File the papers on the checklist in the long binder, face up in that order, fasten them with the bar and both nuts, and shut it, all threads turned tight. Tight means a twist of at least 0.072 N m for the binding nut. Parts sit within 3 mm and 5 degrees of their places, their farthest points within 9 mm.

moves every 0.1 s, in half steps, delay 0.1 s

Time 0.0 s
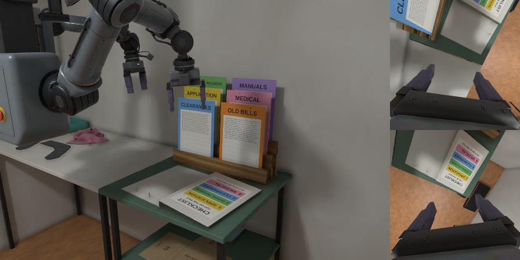C515 R498552508507600506600494498094e461474435 L438551607511599497456502410094e353474600

hold
R500498500 L500498500
R500490500e500490500 L500490500e500490500
R500478500e500478500 L500478500e500478500
R500468500e500468500 L500468500e500466500
R500460500e500462500 L500460500e500462500
R500452500e496456502 L500452500e501458497
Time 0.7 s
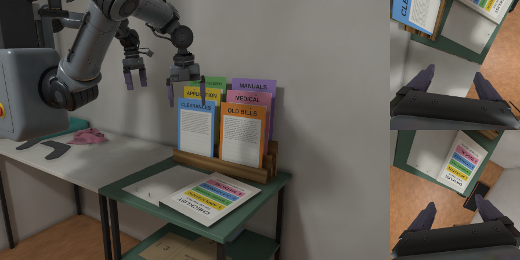C515 R498548508506600506600494498094e461470435 L438546607511599497456502410094e353470600

R500452500e496456500 L500452500e500456496
R500458500e498460501 L500458500e499458498
R500460500e500460500 L500462500e500462500
R500460500e500460500 L500460500e500462500
R500464500e502462499 L500462500e501462502
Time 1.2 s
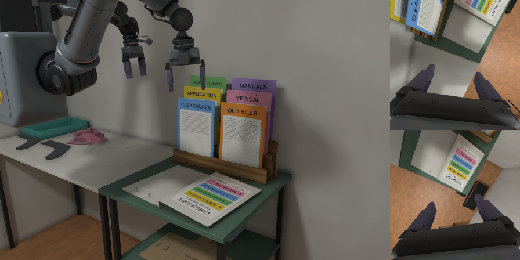C515 R498535508507600506600494498094e460458435 L438533607511599497456502410094e353458599

R500462500e502462499 L500462500e500460500
R500460500e500460500 L500460500e500460500
R500460500e500460500 L500460500e500460500
R500460500e500460500 L500460500e500460500
R500460500e500460500 L500460500e500460500
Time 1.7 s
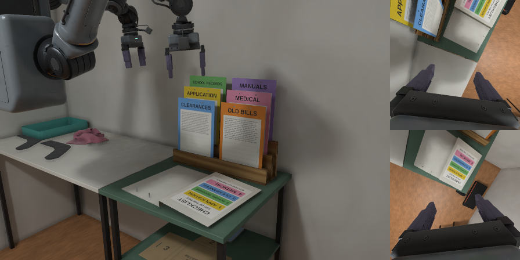C515 R498524508507600506600494498094e460447435 L438522607512599497456502410094e353447599

R500462500e502460499 L500462500e501460502
R500460500e500458500 L500460500e500458500
R500460500e500460500 L500460500e500460500
R500460500e500460500 L500460500e500460500
R500462500e500460500 L500460500e500460500
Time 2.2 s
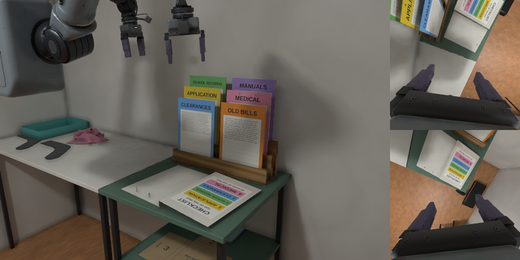C515 R498513508507600506600494498094e460436435 L438511607511599497456502410094e353436599

R500460500e500460500 L500460500e500460500
R500460500e500460500 L500460500e500460500
R500464500e503462501 L500464500e501462502
R500472500e506466499 L500472500e501466506
R500482500e506476499 L500482500e500476504
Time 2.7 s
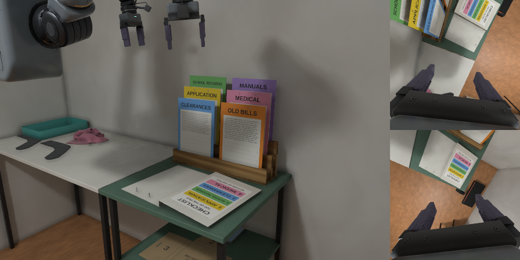C515 R498501508506600506600494498094e461423435 L438499607511599497456502410094e353423600

R500492500
hold
hold
hold
hold
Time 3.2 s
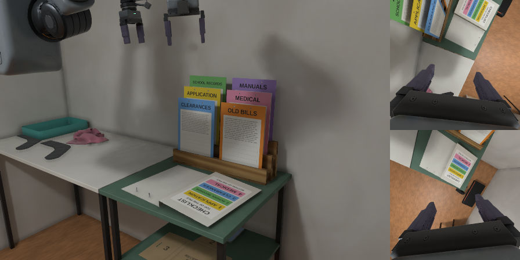C515 R498499508506600506600494498094e461422435 L438498607511599497456502410094e353422600

R505518511507500501500 L498506496500494500500
R511540521513502500500 L497516490498488501500
R517564534519502502500 L495528482498482501500
R523580542526504503460 L495536478498478501500
R523590546530504503460 L494542474496474502500
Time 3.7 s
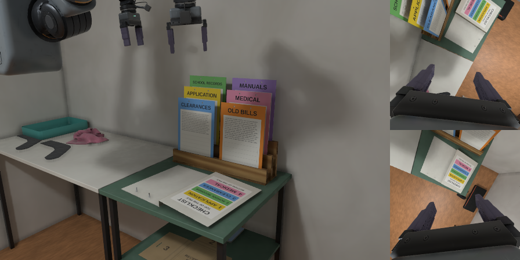C515 R500508512506599515600495496094e467429433 L438501605511599497464501407094e353423602

R523592549530504503460 L491544473496472502500
R523592549533506503500 L491546473497472504500
R521592550534506505460e526570485 L493546472497470504500
R518594549537506506461 L490548471496470502500
R516594546537508506500 L491546473498472501500
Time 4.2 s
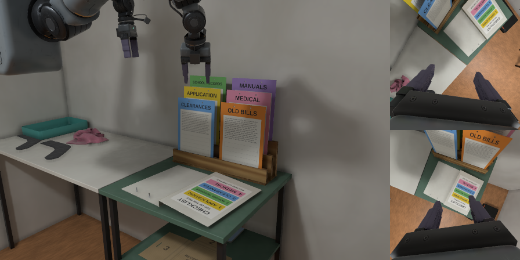C515 R506534526503590543600501491057e479452427 L436514598510599497490498400094e355430607

R513590543535510507500 L488548472498472501500
R512586541536510509500 L490550471496470502500
R507582537537508511500 L488550472497470504500
R504578534537508511500 L487550471499472503500
R499572530536508513500 L486550471498472501500
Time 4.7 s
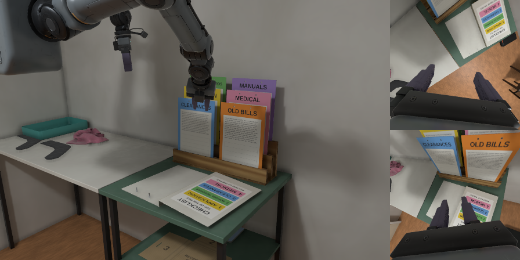C515 R509558538501571571598514485032e485469428 L432528590509600497519496402094e357438612

R496568527535508516500 L486550471496470502500
R494566523533508517500 L486550471496470502500
R489560519533508517500 L486552471498472501500e514528506
R483554515531508518500 L483554471499472503500e515528503
R481552512530506519500 L481554471499470503500e516534505
